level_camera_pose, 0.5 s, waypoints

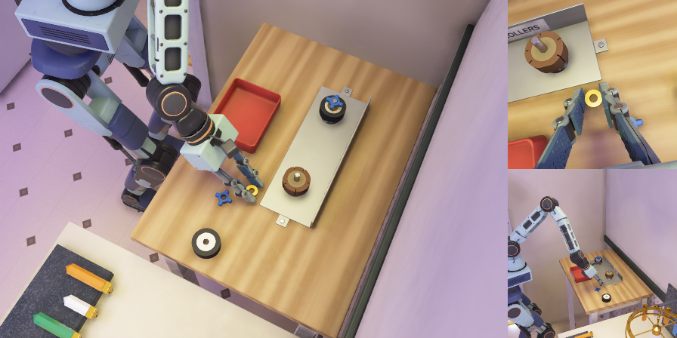R -3 960 425, 51 82 -25, -43 0 -90, 25. Camera 985, 0 90 44, 100 0 0
R499740356551582475457500410025

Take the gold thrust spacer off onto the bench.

R499740356551583475457500410067
